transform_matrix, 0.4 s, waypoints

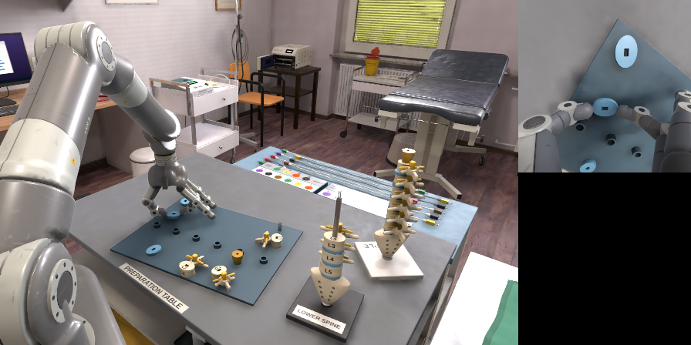R 451 520 802, 3 -1 -100, 86 -51 3, 36, tips 0 -31 158, 30 118 163, 0 29 160, -30 118 163. Base. Camera 111 -409 1405, 52 74 -43, 82 -57 1
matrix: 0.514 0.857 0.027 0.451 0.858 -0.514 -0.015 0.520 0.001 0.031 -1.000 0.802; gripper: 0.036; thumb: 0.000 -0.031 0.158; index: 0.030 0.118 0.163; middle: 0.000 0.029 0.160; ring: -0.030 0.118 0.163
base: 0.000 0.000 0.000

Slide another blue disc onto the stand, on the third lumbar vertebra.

matrix: 0.544 0.838 0.028 0.466 0.839 -0.544 -0.014 0.501 0.004 0.031 -1.000 0.887; gripper: 0.021; thumb: 0.000 -0.019 0.153; index: 0.030 0.106 0.171; middle: 0.000 0.011 0.152; ring: -0.030 0.106 0.171
